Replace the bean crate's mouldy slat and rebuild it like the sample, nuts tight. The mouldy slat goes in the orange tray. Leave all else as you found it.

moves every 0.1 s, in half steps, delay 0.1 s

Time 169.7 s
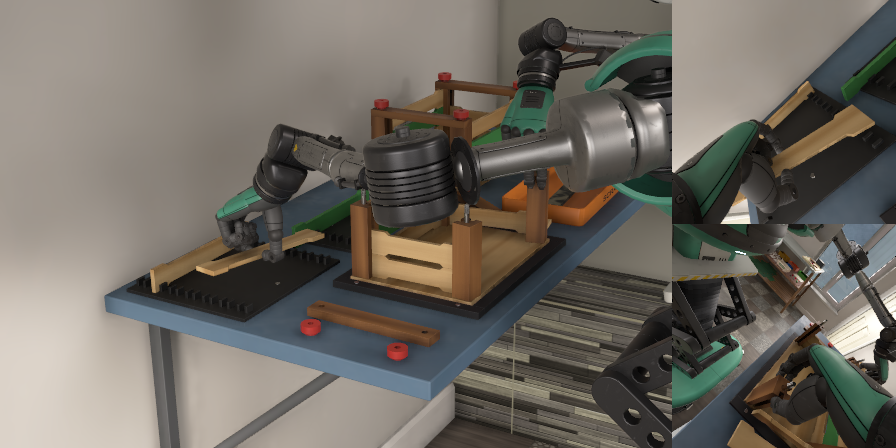C520 R570633669500600500467500406024t515526624i523566625m506566625r490540562l479540556e653597721 L461653636500600500577500436013t518473606i518435608m506455563r490457556l478458551e514591543

Rr500500497l500500498
hold
Rr500501497l500500498
hold
R500500500500492500500
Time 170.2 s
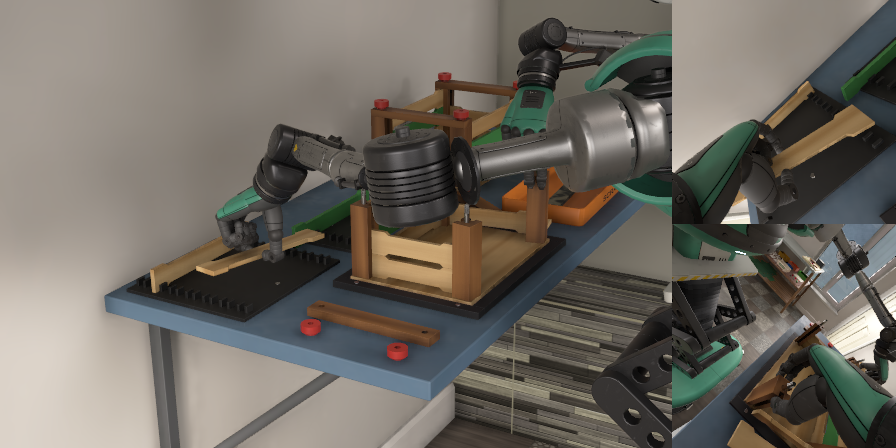C520 R570633669500600500467500406024t515526624i523566625m506566625r490541558l479540553e653597721 L461653636500600500577500436013t518473606i518435608m506455563r490457556l478458551e514591543

R500500500500480500500r499501499l500501499
R500498500500468500500
R500498500500458500500
R500500500500452500500
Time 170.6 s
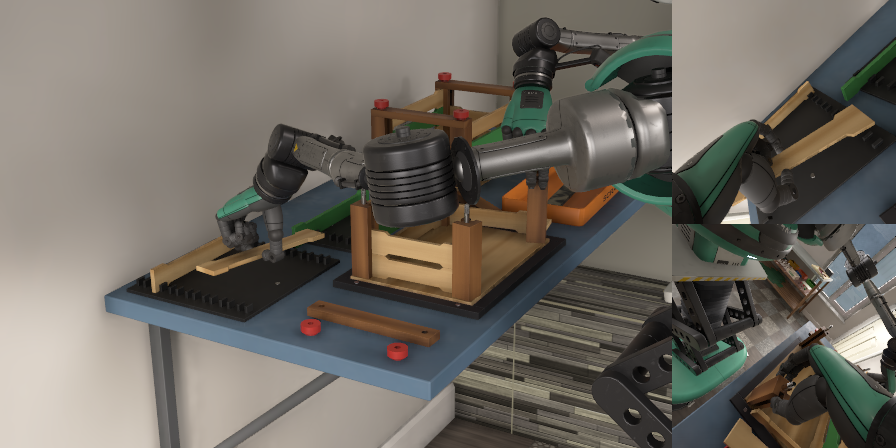C520 R570633669500600500480500402024t515526624i523566625m506566625r490542556l478541552e649598721 L462653636500600500577500436013t518473606i518435608m506455563r490457556l478458551e514591543

R500500500500450500500e451508497
R501498498500450500500
R500498500500450500500
R500500500500450500500
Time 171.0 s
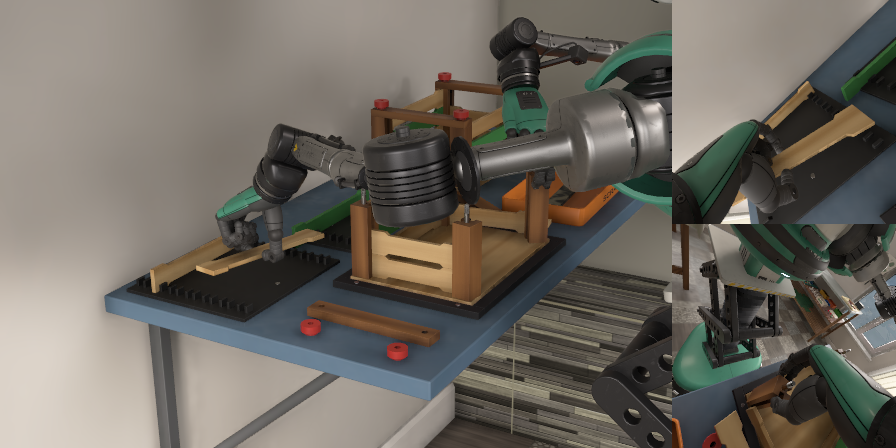C520 R570633669500600500515500401024t515526624i523566625m506566625r490542556l478541551e639600720 L461653636500600500577500436013t518473606i518435608m506455563r490457556l478458551e514591543

R500500500500450500500
R500498500500450500500
R500498500500450500500e457486493
R500500500500450500500e460468499
